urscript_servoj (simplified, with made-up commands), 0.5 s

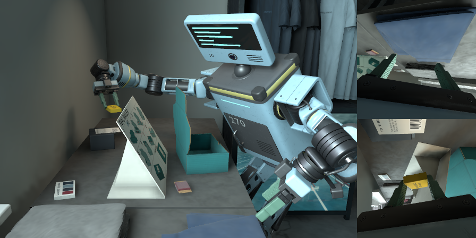R joints 116 61 -58 68 120 -101 108, 564 -404 209, 3 69 -73, -100 4 -1, 48. L joints 83 68 -19 73 99 -94 125, 556 526 150, 36 -51 -79, 81 59 -1, 90. Torso joints 284. Base. Camera 1105 1002 540, -52 -81 -26, -84 54 1
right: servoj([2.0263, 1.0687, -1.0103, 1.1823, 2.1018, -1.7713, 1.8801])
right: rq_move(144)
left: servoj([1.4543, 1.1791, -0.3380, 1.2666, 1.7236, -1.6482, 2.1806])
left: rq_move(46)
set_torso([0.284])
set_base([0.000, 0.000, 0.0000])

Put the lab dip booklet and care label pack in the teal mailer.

right: servoj([2.0266, 1.0679, -1.0106, 1.1822, 2.1014, -1.7704, 1.8815])
right: rq_move(163)
left: servoj([1.4557, 1.1776, -0.3389, 1.2631, 1.7225, -1.6489, 2.1785])
set_base([0.002, 0.005, -0.0277])
